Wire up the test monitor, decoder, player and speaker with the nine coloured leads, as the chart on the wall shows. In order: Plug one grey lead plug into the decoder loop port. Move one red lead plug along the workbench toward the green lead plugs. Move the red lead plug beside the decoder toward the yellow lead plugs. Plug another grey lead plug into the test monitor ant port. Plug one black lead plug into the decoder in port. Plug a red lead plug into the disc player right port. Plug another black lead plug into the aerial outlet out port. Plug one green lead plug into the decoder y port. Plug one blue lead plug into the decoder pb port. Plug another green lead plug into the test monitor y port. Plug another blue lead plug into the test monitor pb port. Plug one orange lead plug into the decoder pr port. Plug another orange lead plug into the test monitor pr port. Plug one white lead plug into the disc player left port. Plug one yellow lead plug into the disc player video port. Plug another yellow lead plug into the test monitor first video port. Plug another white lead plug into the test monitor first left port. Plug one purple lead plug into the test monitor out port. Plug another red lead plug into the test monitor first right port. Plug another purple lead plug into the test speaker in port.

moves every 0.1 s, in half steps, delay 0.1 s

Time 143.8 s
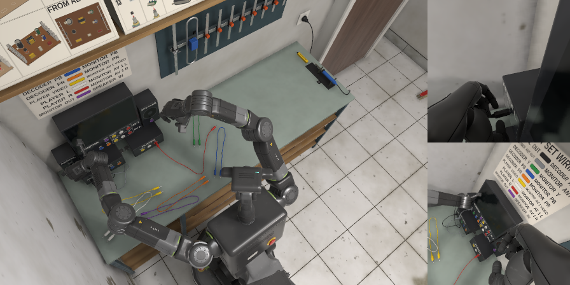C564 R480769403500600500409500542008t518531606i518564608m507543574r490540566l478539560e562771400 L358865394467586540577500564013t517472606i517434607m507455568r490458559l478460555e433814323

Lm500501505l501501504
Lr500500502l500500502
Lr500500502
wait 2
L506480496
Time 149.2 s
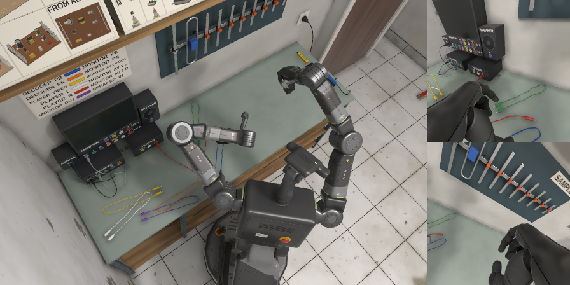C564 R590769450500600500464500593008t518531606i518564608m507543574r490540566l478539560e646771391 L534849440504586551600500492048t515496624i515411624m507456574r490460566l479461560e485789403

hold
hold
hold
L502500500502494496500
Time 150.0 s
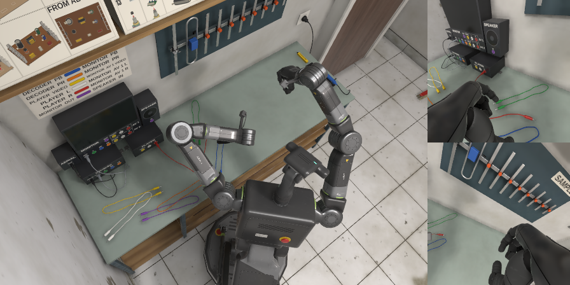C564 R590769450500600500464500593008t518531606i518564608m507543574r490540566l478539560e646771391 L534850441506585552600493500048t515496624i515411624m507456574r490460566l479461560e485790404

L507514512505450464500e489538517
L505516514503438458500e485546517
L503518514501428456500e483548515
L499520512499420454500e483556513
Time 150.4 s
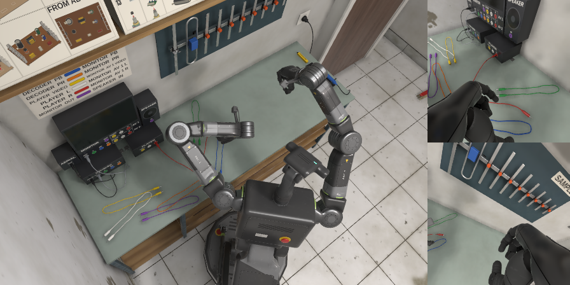C564 R590769450500600500464500593008t518531606i518564608m507543574r490540566l478539560e646771391 L535853444508581557590469531048t515496624i515411624m507456574r490460566l479461560e483797407

L497522510497410456500e481558511
L494524506493404458500e483558509
L492522505489396461500e484558505
L488524501483392465500e478562500
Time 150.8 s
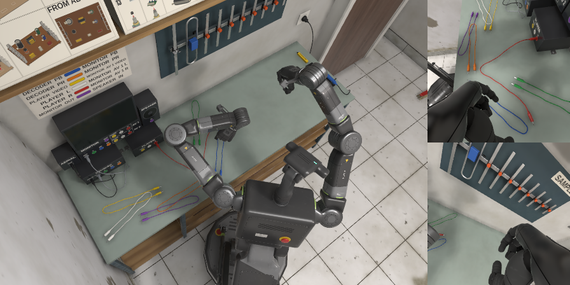C564 R590769450500600500464500593008t518531606i518564608m507543574r490540566l478539560e646771391 L534858446498582557545450574048t515496624i515411624m507456574r490460566l479461560e480808410

L486522499478390470500e480562497
L486520499472388474500e479558493
L484514497468390480500e479554490
L484510495463394485500e481550487
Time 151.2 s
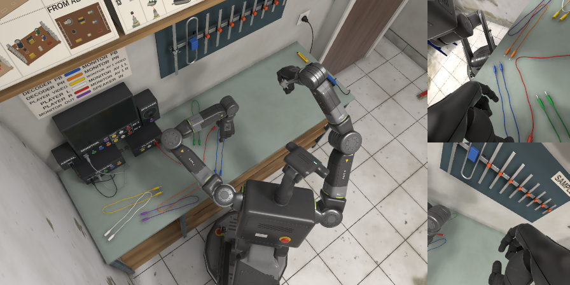C564 R590769450500600500464500593008t518531606i518564608m507543574r490540566l478539560e646771391 L531863446480591536472460587048t515496624i515411624m507456574r490460566l479461560e475819409

L484506497459400487500e481546483
L484502499459406489500e483542483
L482500501457414491500e483538481
L482498501459424493500e485534483
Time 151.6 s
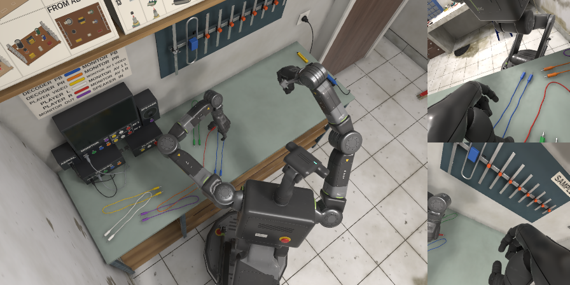C564 R590769449500600500464500593008t518531606i518564608m507543574r490540566l478539560e647771391 L527865444479597490414487549048t515496624i515411624m507456574r490460566l479461560e471830405

L482494503462434495500e487526483
L484494503466444497500e489522485
L486494505472456496500e491518489
L490494503478466498500e493514492
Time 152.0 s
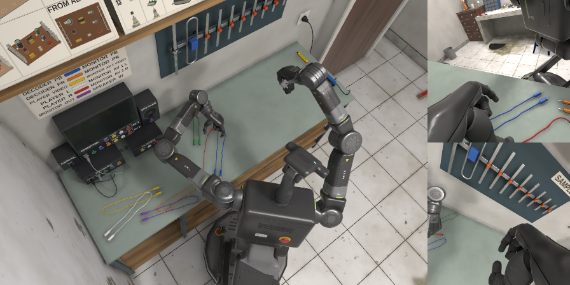C564 R590769450500600500464500593008t518531606i518564608m507543574r490540566l478539560e647771391 L524864444492592462401498514048t515496624i515411624m507456574r490460566l479461560e469834403

L492494503484476499500
L496494500492488499500
L500496498496496500500
hold
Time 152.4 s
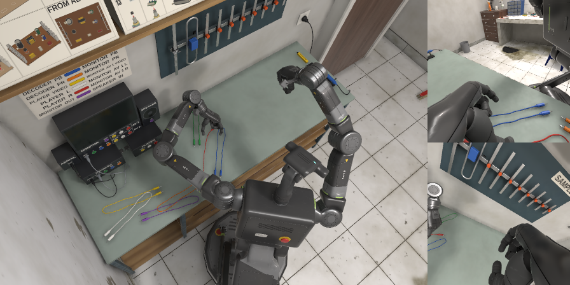C564 R590769450500600500464500593008t518531606i518564608m507543574r490540566l478539560e646771391 L522863444502587450400500496048t515496624i515411624m507456574r490460566l479461560e468836401

L502498498500500500500
hold
hold
L493508511
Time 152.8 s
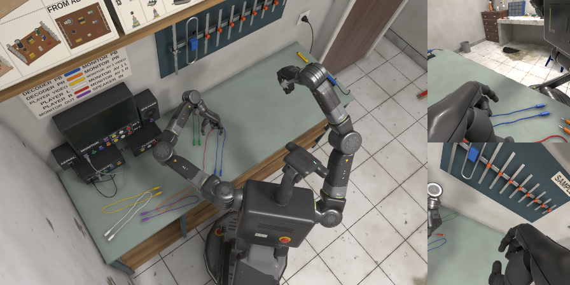C564 R590769450500600500464500593008t518531606i518564608m507543574r490540566l478539560e646771391 L523863444502586450400500496048t515496624i515411624m507456574r490460566l479461560e468836401

L482524525
L469548546
L460568559
L462582557
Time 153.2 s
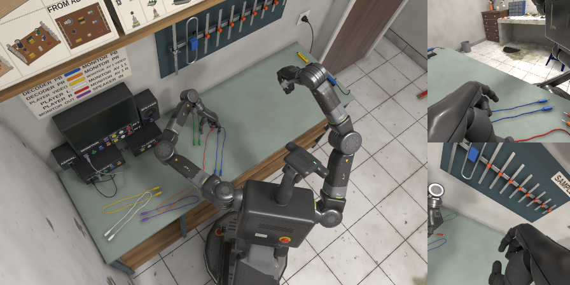C564 R590769449500600500464500593008t518531606i518564608m507543574r490540566l478539560e646771391 L519868449502586450400501496048t515496624i515411624m507456574r490460566l479461560e470837404

L467588545
L480576526
L489562513
L498534504
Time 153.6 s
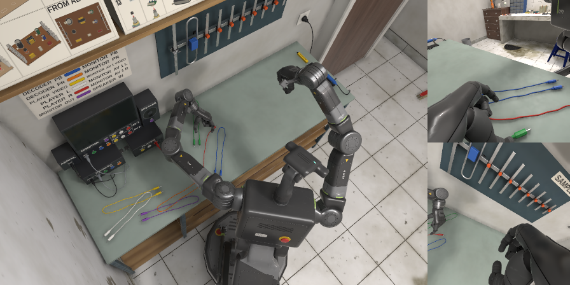C564 R590769450500600500464500593008t518531606i518564608m507543574r490540566l478539560e646771391 L513885459503586449400501496048t515496624i515411624m507456574r490460566l479461560e476842410

L500516500
hold
hold
L502496498
